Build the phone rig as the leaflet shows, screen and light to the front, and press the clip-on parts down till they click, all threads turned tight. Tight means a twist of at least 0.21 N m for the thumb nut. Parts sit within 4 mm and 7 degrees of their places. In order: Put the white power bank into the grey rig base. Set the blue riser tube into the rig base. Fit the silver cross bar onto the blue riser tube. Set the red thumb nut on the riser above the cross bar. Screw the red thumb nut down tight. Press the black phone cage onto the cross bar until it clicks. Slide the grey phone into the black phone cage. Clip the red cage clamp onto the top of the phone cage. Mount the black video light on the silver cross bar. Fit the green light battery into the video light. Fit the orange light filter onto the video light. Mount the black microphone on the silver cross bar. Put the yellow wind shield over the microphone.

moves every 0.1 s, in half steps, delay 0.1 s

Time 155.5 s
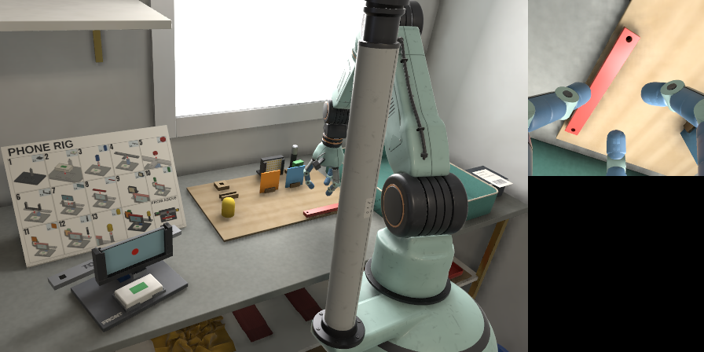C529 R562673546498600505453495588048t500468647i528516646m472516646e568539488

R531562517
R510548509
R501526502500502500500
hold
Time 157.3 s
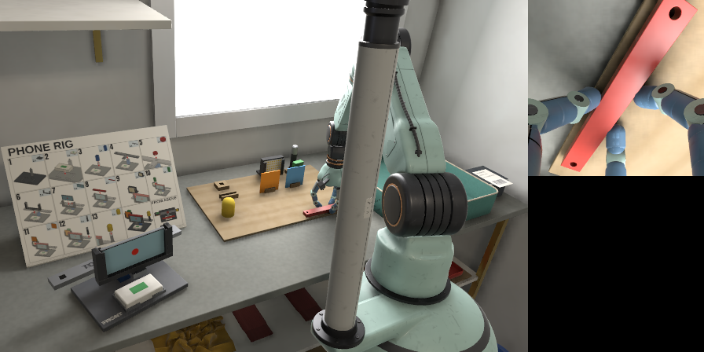C529 R568691550500600501454499589031t500477647i521512647m479512647e571555501

Rt500499499i501501499m506497499
Rt500507497i494496497m507496497
Rt500516495i484490493m515491492
Rt500522491i476486488m522486487
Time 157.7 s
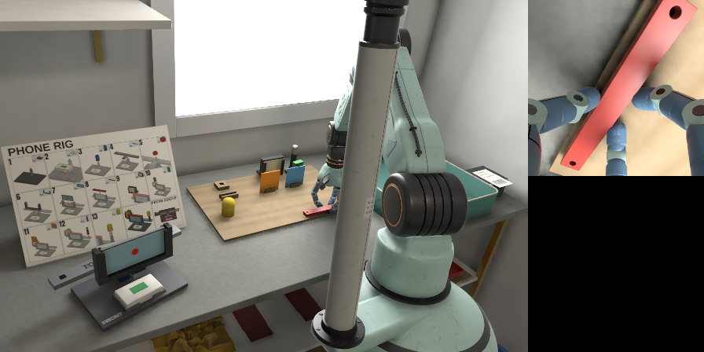C529 R568692550500600501454500589026t500478647i517512646m483512646e571555501

Rt500523489i477485486m523484485
Rm517486488
Ri489486491m511486491
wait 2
R500486500
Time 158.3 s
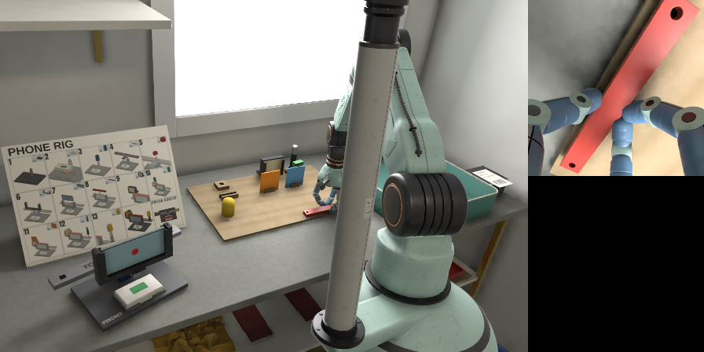C529 R568692549500600500454500589015t500479647i507511643m493511643e571555502

R500472500
R500466500
R500468498i490485491m510485491
R500480500
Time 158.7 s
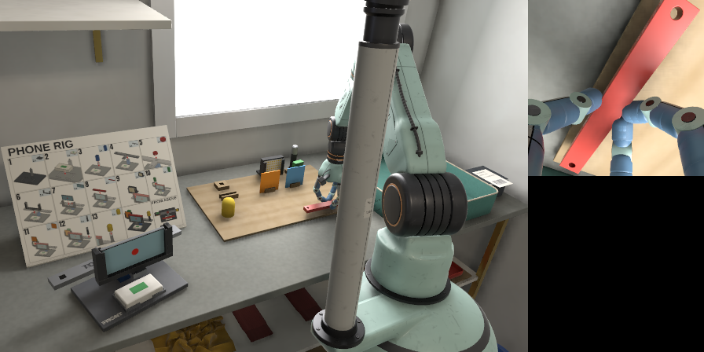C529 R568686549500600500454500589015t500479647i507511643m493511643e571551498

R500494500
hold
hold
R492470492500498500500i491484491m510484491
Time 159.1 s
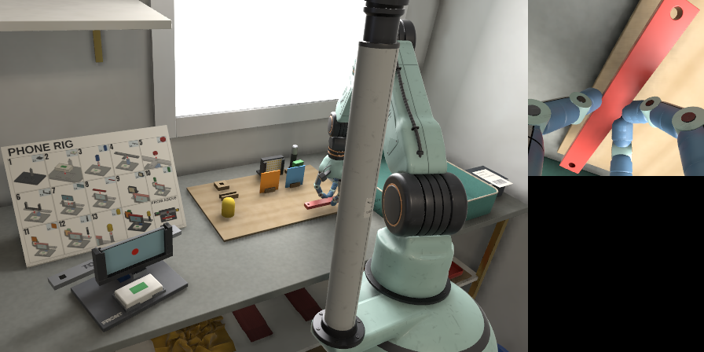C529 R568685550500600500454500589015t500479647i507511643m493511643e571550498

R478444480
R457438463500498500500
R437444446498496500500i488487490m512487490
R428450438499496498500
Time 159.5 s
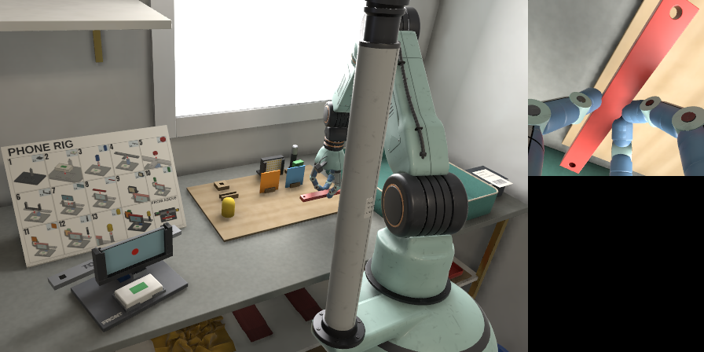C529 R561674544500600501453500588015t500478647i507510643m493510643e569543491

R425454435499496498500
R425458435496496499500
R425460435496496499500
R425460435498496500500
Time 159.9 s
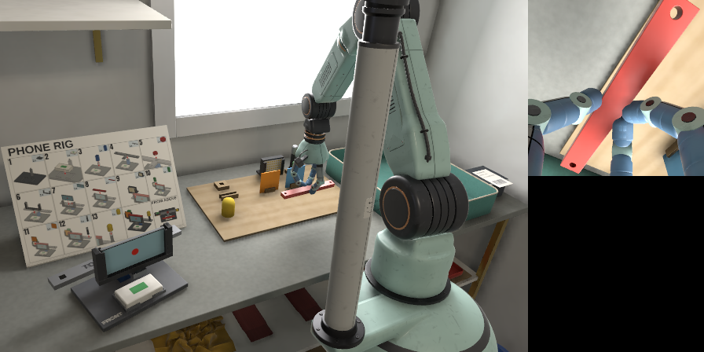C529 R542662528502600499450501587015t500479647i507511643m493511643e560532476

R425462435498496501500
R423464435496496501500
R421464434496496499500
R421466432498496500500
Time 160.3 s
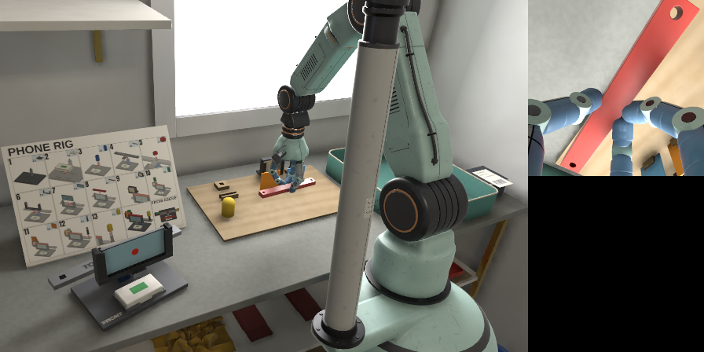C529 R525654514503600498447503585015t500479647i507511643m493511643e556527465

R421470432498496500500
R419472432
R419474434496496501500
R419476434
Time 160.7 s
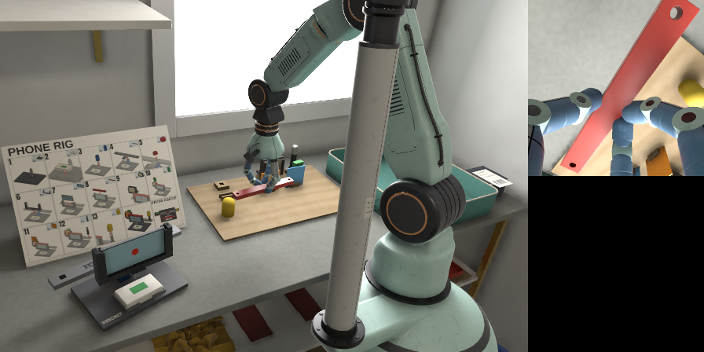C529 R507648499503600498445504583015t500479647i507511643m493511643e552525457

R417478431498496500500
R417482431498496500500
R417484433498496501500
R417486431496496501500
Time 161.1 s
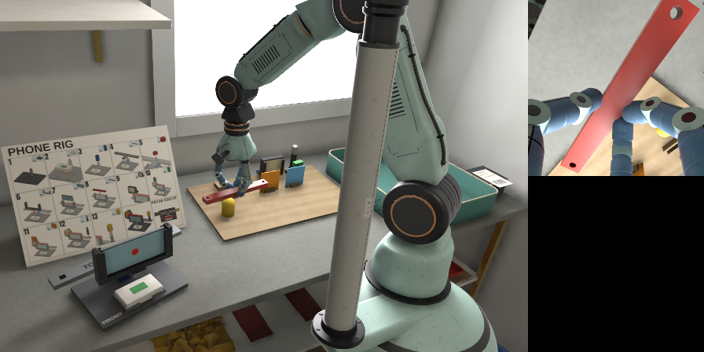C529 R488644484504600497442505582015t500479647i507511643m493511643e545525452

R419490432496496499500
R417492431498496500500
R417494431498496501500
R417496431498496501500
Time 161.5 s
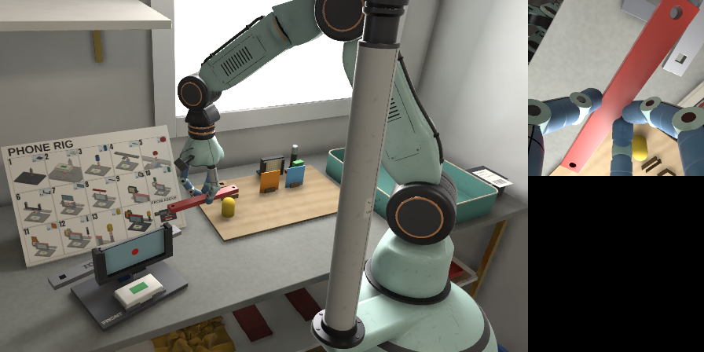C529 R473642471505600496440506580015t500479647i507511643m493511643e538528449

R417498431498496501500
R416500431498496500500
R417502431496496499500
R423506435496496501500
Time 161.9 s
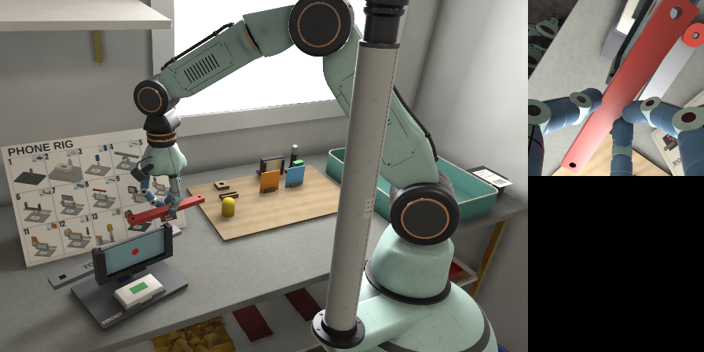C529 R452642454506600494438508578015t500479647i507511643m493511643e523536443

R430512440498496501500
R450522458
R472528477500498502500
R490518491
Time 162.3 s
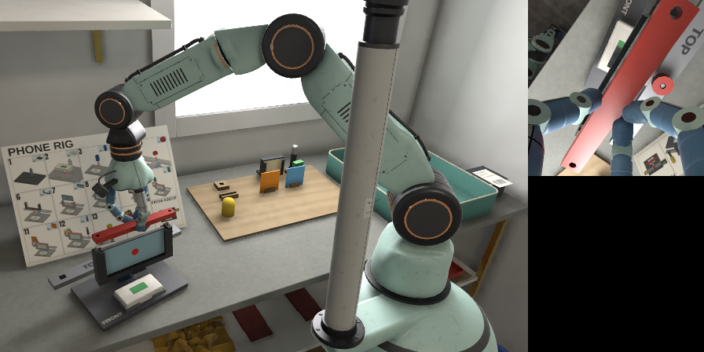C529 R440646445506600494436509576015t500479647i507511643m493511643e515544439

hold
hold
R501504502
R501510502500502500500
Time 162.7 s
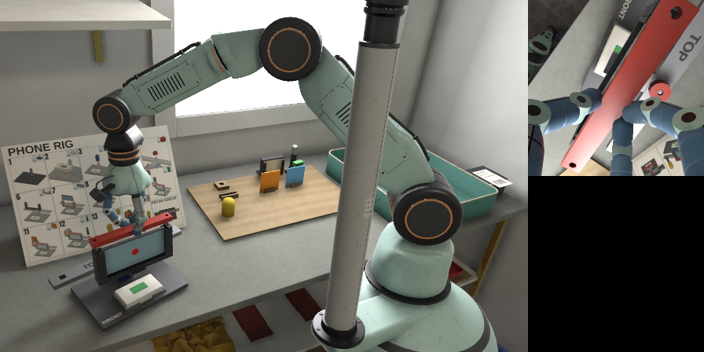C529 R440647444505600493436508576015t500479647i507511643m493511643e514544439

R502510500
R500508500
R500508500
R500510500
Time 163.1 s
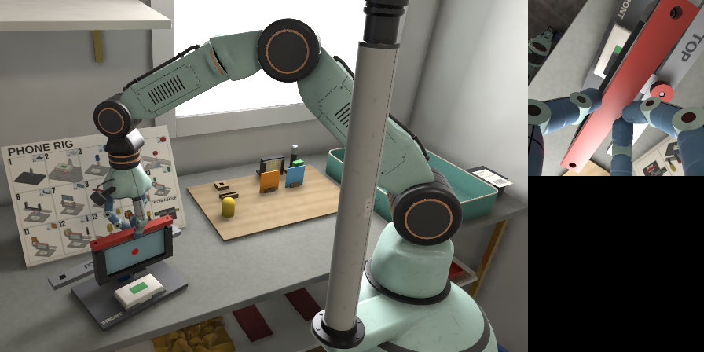C529 R440649444505600493437508577015t500479647i507511643m493511643e514545440

R500508500
R500506500
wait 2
R500504500
R500510500
R500516500
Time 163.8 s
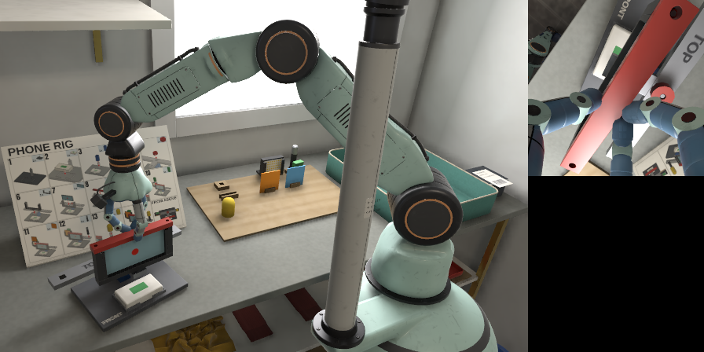C529 R440650444505600493437508577015t500479647i506511642m493511642e513545440

R500520500
R500522500
R500524500500500498500
R500524502
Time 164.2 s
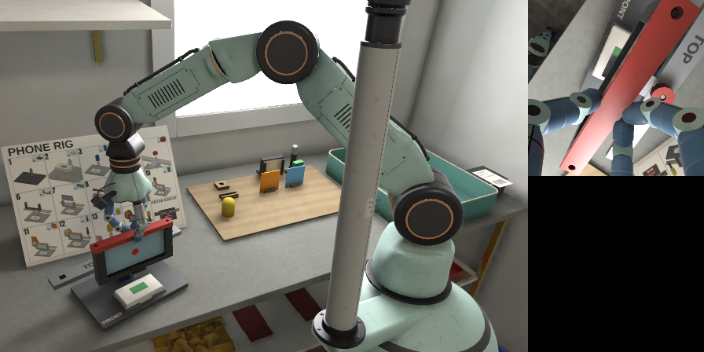C529 R440651444505600493436508577015t500479647i506511642m494511642e513546440

hold
hold
R500512500t500519491i491491493m510491493
R500504500t500508496i502497500m498497500
R500502500t500495499i515505504m485505504
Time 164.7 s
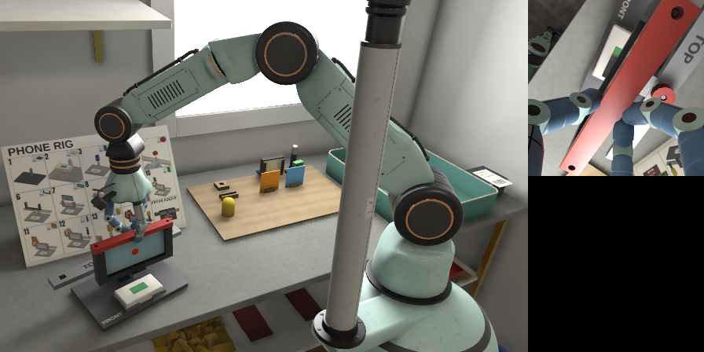C529 R440651444505600493437509577015t500479646i506511642m494511642e513546440

Rt500490500i519507505m481507505
Rt500489501i521508505m479508505
Rt500492501i514502502m486502502
Rt500497500i506499500m494499500
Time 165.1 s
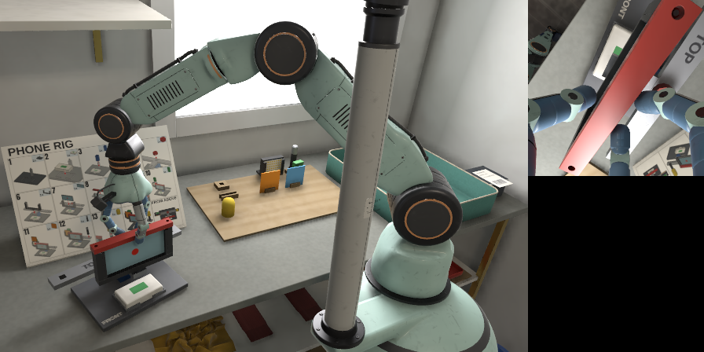C529 R440652445505600493437509577045t500469647i524518647m476518647e513546440

Rt500501500
Rt500501500i499499500m501499500
hold
R501496502t500502500i497498500m503498500
R507470512501500504500t500506498i494496498m506496498
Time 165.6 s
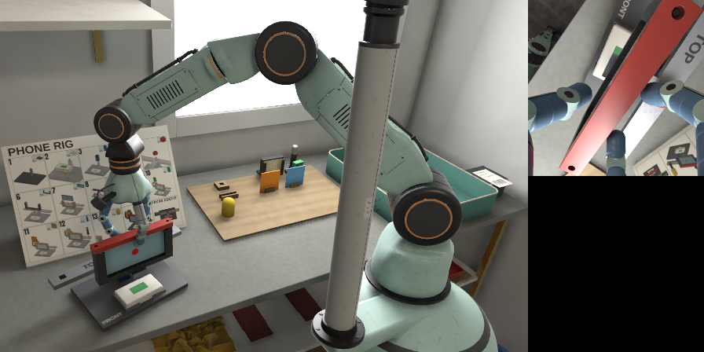C529 R440651445505600493437508577047t500469647i527516647m473516647e513545440

R516446526502502509500t500502500i498499500m502499500
R532450555507504516500t500507498i492495497m508495497
R545466580511504521500t500498501i501501501m498501501
R550478592513504524500i502501501m498501501
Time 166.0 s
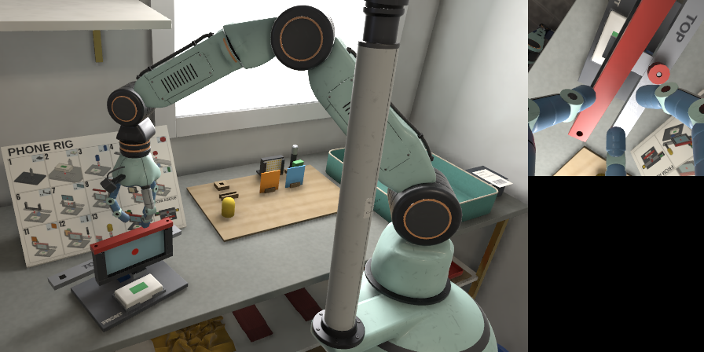C529 R445642454496600497438500578035t500474645i522512645m478512645e525535443

R551486596513504524500
R551492596514504520500
R553496597514504518500
R551498596515506516500
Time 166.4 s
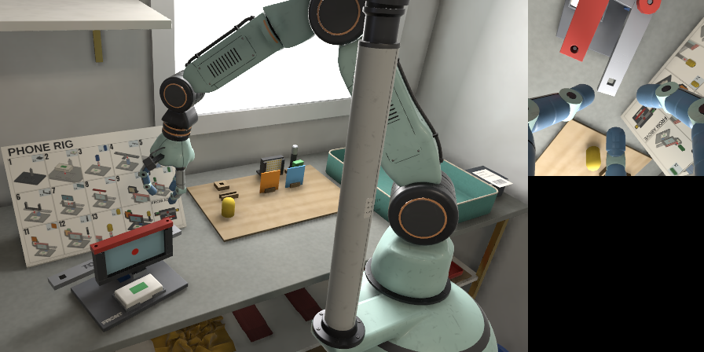C529 R456639475480598507441482579042t500471647i525514647m475514647e539527447

R551500596514506511500
R551500596511504505500
R551502598508504500500
R549506598507506497500
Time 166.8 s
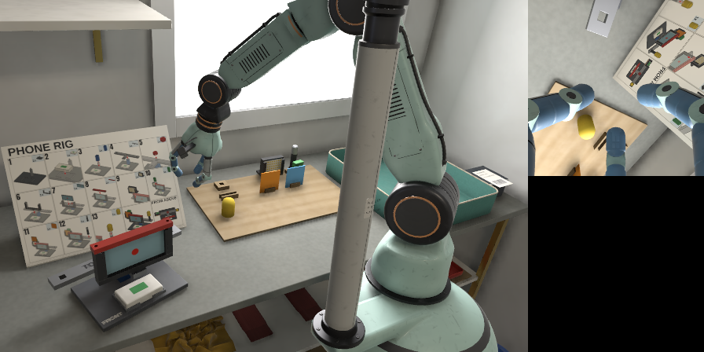C529 R468639496473595517446471579042t500471647i525514647m475514647e546525452

R548508595507506496500
R549510596507504496500
R549512598507504496500
R549516596507506496500
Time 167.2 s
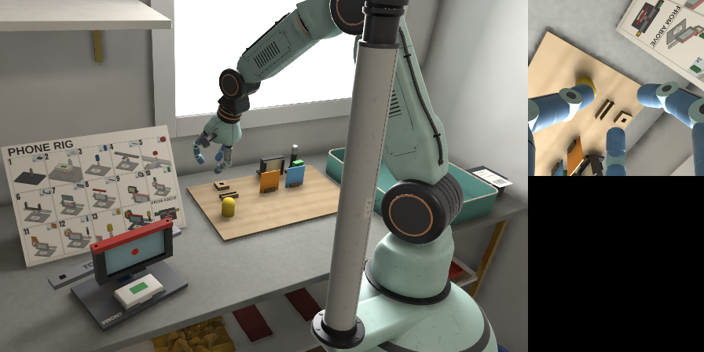C529 R480640518476595522448469579042t500471647i525514647m475514647e547528460

R548518595505506497500
R548520595505504497500
R547524597507504496500
R548526595505506495500
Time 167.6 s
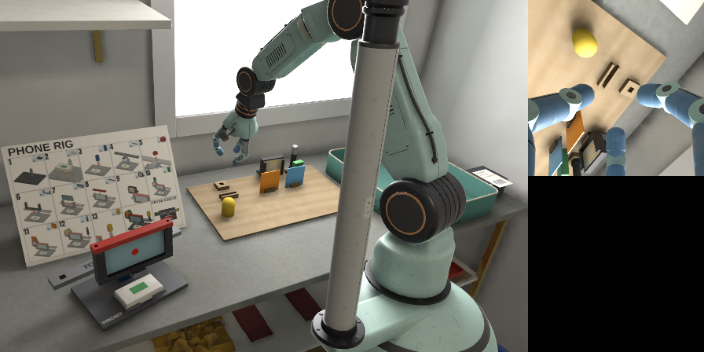C529 R491645539479594526450467580042t500471647i525514647m475514647e548533470

R548528595503506495500
R548530593499504494500
R546530595494504490500
R546532595491504488500
